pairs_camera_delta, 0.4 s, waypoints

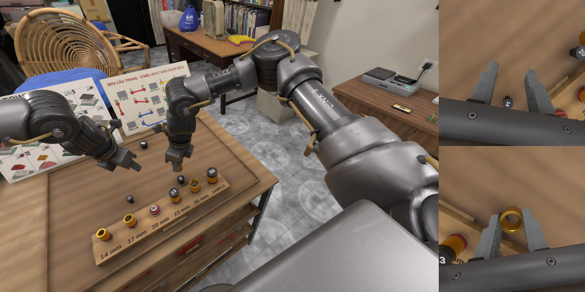R -151 68 650, -20 66 73, 23 -69 69, 29. L -295 68 604, 13 44 89, 93 25 -26, 37. Base. Camera 595, 0 -71 -71

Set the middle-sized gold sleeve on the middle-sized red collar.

R: position x=-36 y=+64 z=-80 rotation rx=-0.2 ry=-5.3 rz=-5.3 grip=-29 | L: position x=-122 y=-37 z=+56 rotation rx=+7.2 ry=-5.8 rz=-8.3 | base forward=+0 left=+0 turn_left=+0.0
